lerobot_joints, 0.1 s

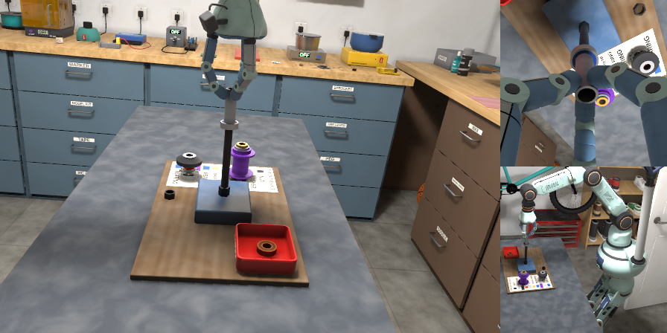R joints -10 30 75 -1 69 -116, 563 94 1094, 0 0 -100, -59 81 0, 11, tips 0 -10 144, 13 4 145, -13 9 145. Torso joints 304. Base. Camera 606 -622 1271, 0 92 -40, 99 4 9
{"j1.pos": -9.7, "j2.pos": 30.5, "j3.pos": 74.8, "j4.pos": -1.2, "j5.pos": 69.4, "j6.pos": -116.0, "grip.pos": 8, "thumb_x.pos": 0.0, "thumb_y.pos": -10.4, "thumb_z.pos": 144.4, "index_x.pos": 12.7, "index_y.pos": 4.5, "index_z.pos": 145.2, "middle_x.pos": -13.4, "middle_y.pos": 9.3, "middle_z.pos": 145.2, "t1.pos": 304.4, "forward.pos": 0.0, "left.pos": 0.0, "turn_left.pos": 0.0}

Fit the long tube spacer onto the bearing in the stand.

{"j1.pos": -9.8, "j2.pos": 31.9, "j3.pos": 76.7, "j4.pos": -1.3, "j5.pos": 66.4, "j6.pos": -115.8, "grip.pos": 24, "thumb_x.pos": 0.0, "thumb_y.pos": 18.4, "thumb_z.pos": 122.8, "index_x.pos": -27.3, "index_y.pos": -12.5, "index_z.pos": 109.2, "middle_x.pos": 25.0, "middle_y.pos": -13.5, "middle_z.pos": 108.9, "t1.pos": 303.8, "forward.pos": 0.0, "left.pos": 0.0, "turn_left.pos": 0.0}
